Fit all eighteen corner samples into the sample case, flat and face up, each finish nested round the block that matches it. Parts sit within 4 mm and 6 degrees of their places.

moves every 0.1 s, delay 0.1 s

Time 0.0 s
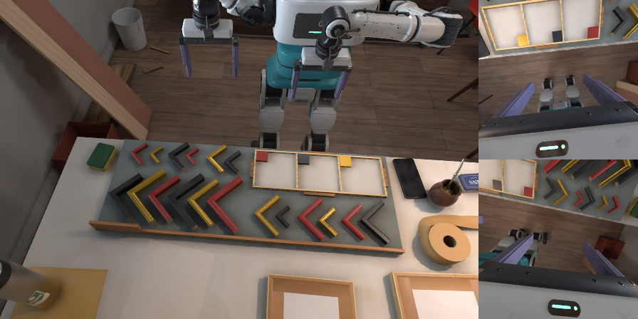C558 R477677435501600500400501504128e447627501 L558695429500600500400500503128e632639437

hold
B505500504
B517500512
B532501524
B545501534
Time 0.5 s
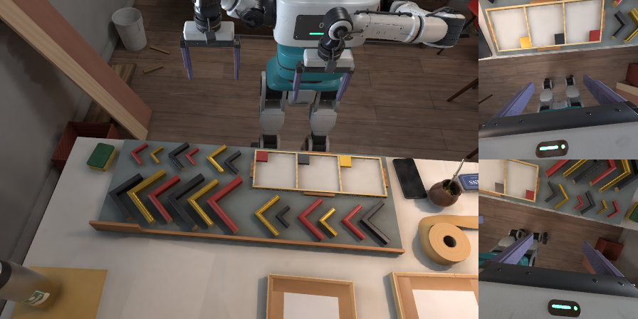C558 R480677425501600499400501500128e447627490 L561695422500600499400500499128e635639432

R501501496 B553502540
B555502541
R501500500 L501500500 B552502539
B543501533
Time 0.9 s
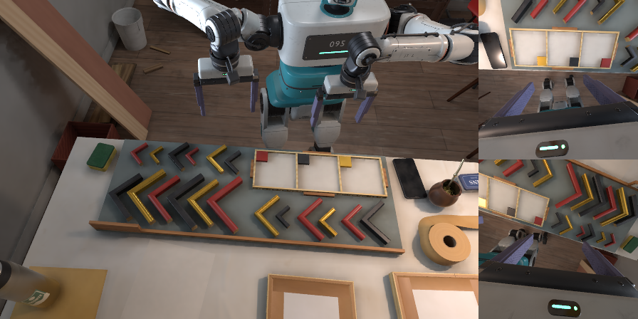C558 R494677390500600500401501488128e453627451 L575696397500600500401500487128e646639417

B530501523
B514501511
R498498504
hold
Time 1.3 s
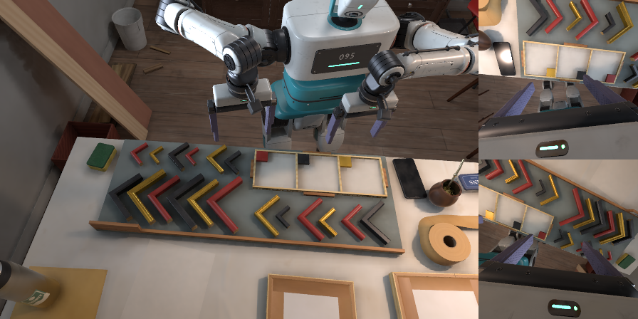C558 R500677379500600501401500483128e456627438 L580696389500600500402500483128e651639412

R499500501
hold
hold
hold
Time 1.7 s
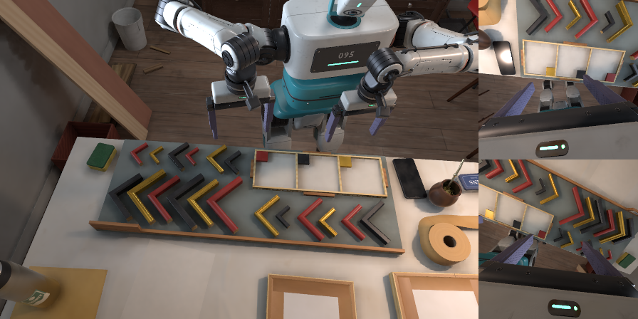C558 R499677379500600500401501483128e456627438 L580695390500600500401500483128e651639413

L506500503
L515500505
L526500510
L535500514
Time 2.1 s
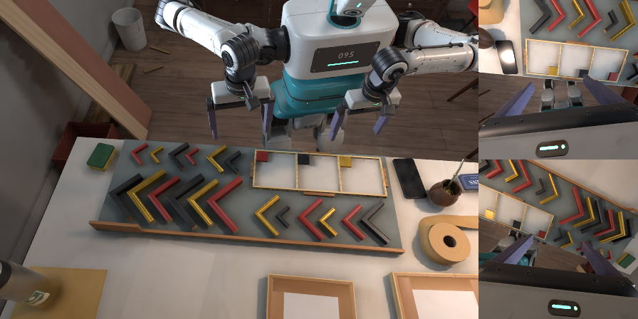C558 R499677379501600500401501483128e456627438 L586695392500600500401500483128e658639414

L542500516
L546500517
L547500518e542504524
L547500518
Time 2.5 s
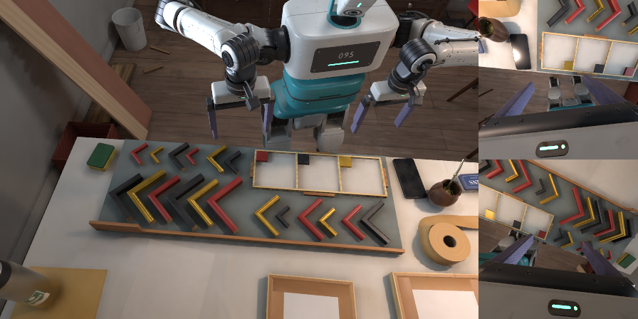C558 R499677379501600500401501483128e456627438 L606696400499600499402499483128e676642423

L547499518
L547500518
L547500518
L547500518
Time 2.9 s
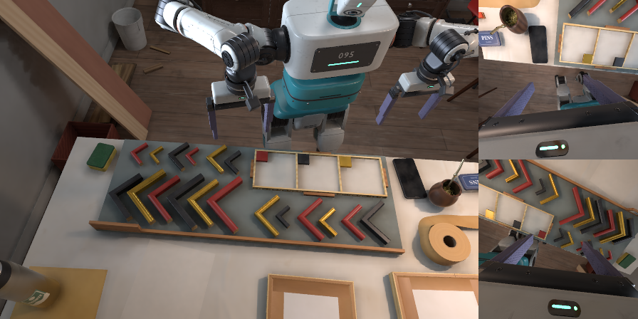C558 R499677379501600500401501483128e456627438 L626696408499600499402499483128e694647437

L547500518
L547500518e526513542
L547499518
L547499518
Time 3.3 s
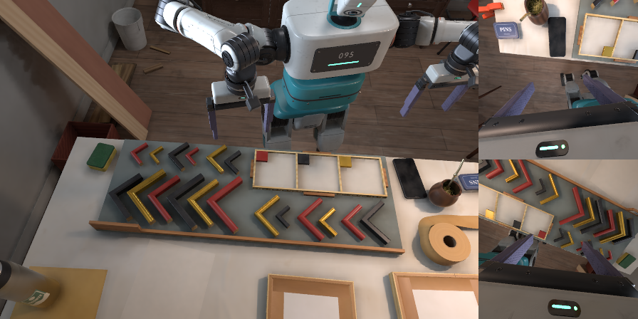C558 R499677379501600500401501483128e456627438 L647695416499600499401499483128e706654456

L547500518
L546500517
L540500515
L533500512e504507531
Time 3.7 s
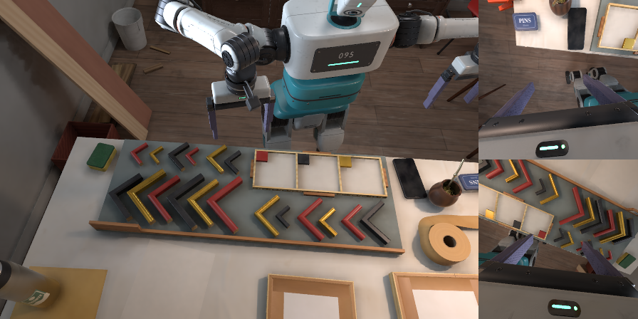C558 R499677379501600500401501483128e456627438 L666696423499600500401499483128e711662474

L526499509e501499526
L519499506e500498519
L512500504e500500511
Le500500504
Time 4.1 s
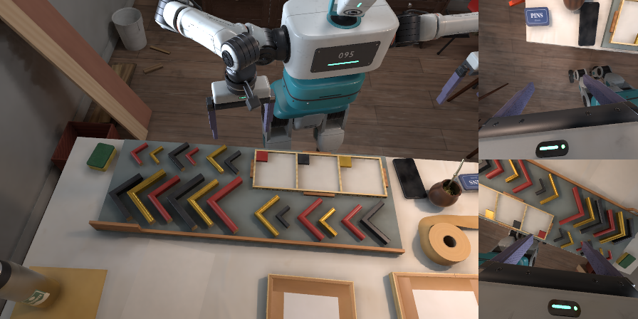C558 R499677379501600500401501483128e456627438 L675695427499600500401499483128e711662483

hold
hold
hold
hold
R498500500500502500500
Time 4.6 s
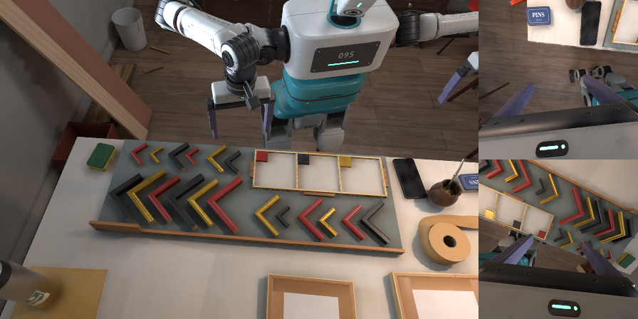C558 R499677379501600500401501483128e456627438 L675695427500600500401500483128e711662483

R493499499499505500500
R488498498498508501500
R483498498498512501500e497500510
R478498499498516501500e497499513
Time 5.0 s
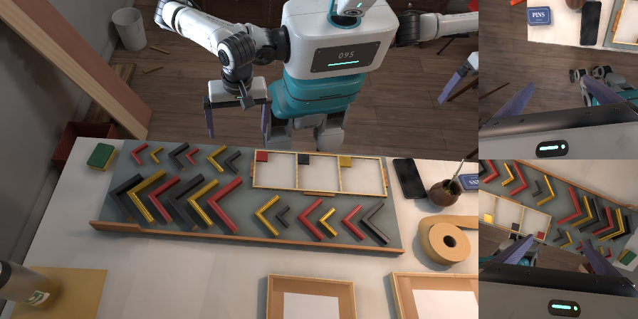C558 R495677379500600498400500493128e455628441 L675695427500600500401500483128e711662483

R473497499497519501500e495501515
R469498500496522501500e493504516
R466499501496525501500e493505517
R462500503496527501500e493506518
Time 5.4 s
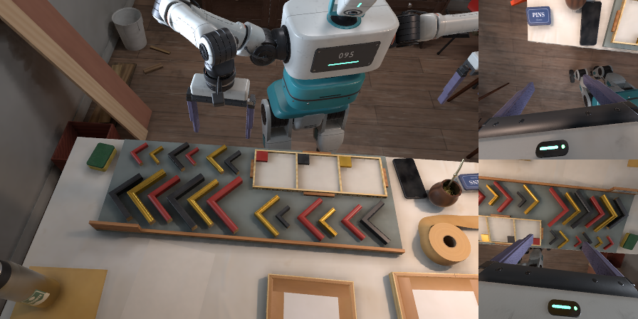C558 R483676378498600494403499524128e452630448 L675695427500600500401500483128e711662483

R459501505497529500500e492508520
R458503507497532499500e492510520
R457506509497533499500e491513520
R457509511497533499500e491515520
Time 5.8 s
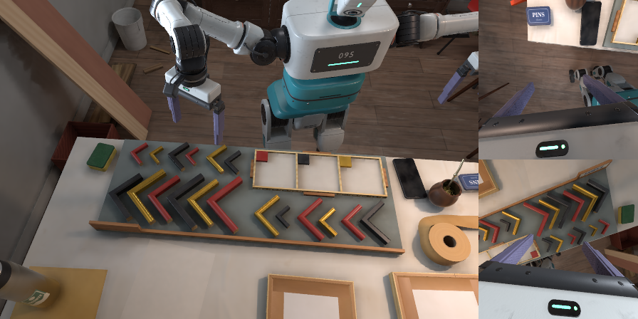C558 R465677381496599490424503565128e448635457 L675695427500600500401500483128e711662483

R458513513497534498500e491517519
R459516514498535497500e492518517
R462519514499534496500e493518516
R466522514500533496500e493520512
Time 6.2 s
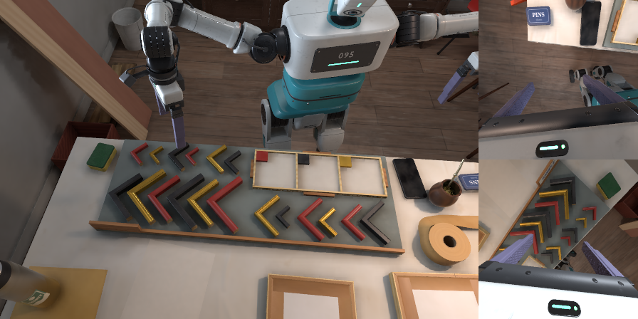C558 R447683386495599489467509594128e444643465 L675695427500600500401500483128e711662483

R469524513500532497500e493522510
R473526512501531497500e493523507
R477527511501529497500e494522505
R480527509502527497500e495522504
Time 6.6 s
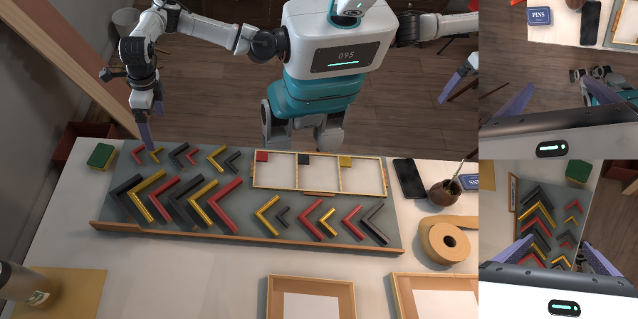C558 R434694392497600491515509598128e441653469 L675695427500600500401500483128e711662483

R484526508502525497500e496520502
R487525506502523498500e497517501
R490523505503520498500e497517498
R492521504503518498500e497517496
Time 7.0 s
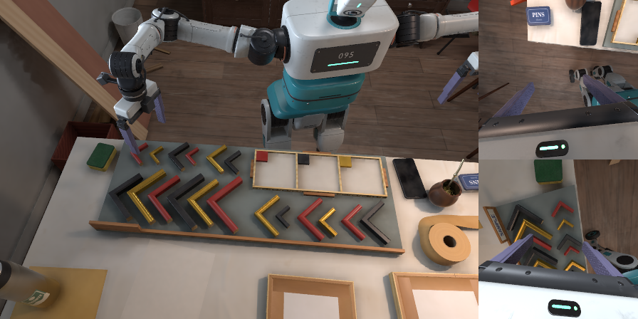C558 R427706395499600495551505586128e439661469 L675695427500600500401500483128e711662483

R494519502502516499500e498514498
R495516502502514500500e499510499
R497513501502511500500e499510498
R498511500501509500500e499508497
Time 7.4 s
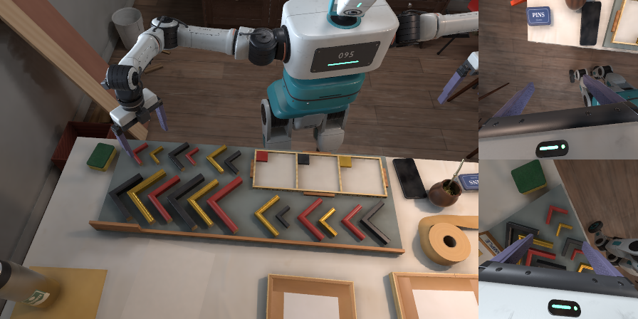C558 R424714396500600499570501572128e438667468 L675696427500600500401500483128e711662483

R498508500501507500500e499505497
R498505501501505500500e500503500
Re500501500
hold
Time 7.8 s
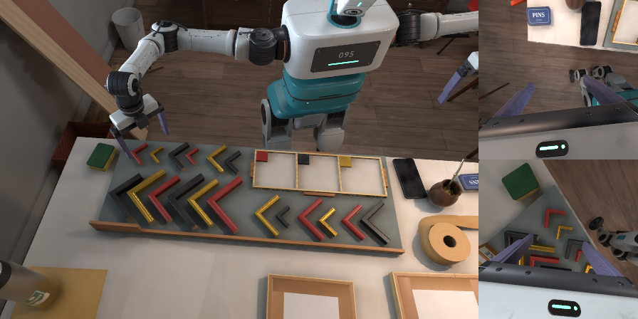C558 R424717396500600500576500565128e438668467 L675696427500600500401500483128e711662483

hold
hold
R500511500500500500460
R500523500500500500460
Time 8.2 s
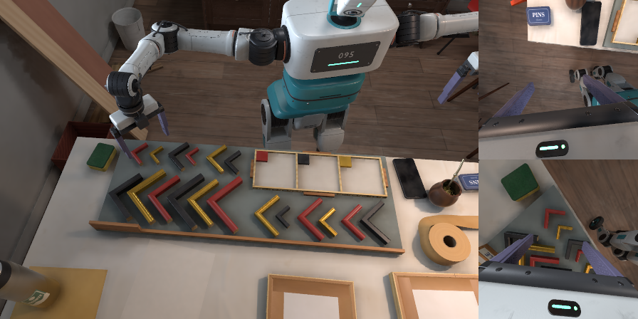C558 R424718396500600500576500565128e438668468 L675695427500600500401500483128e711662483

R500531500500500500460
R500532500
R500521500499500500460
R500507500499500500460
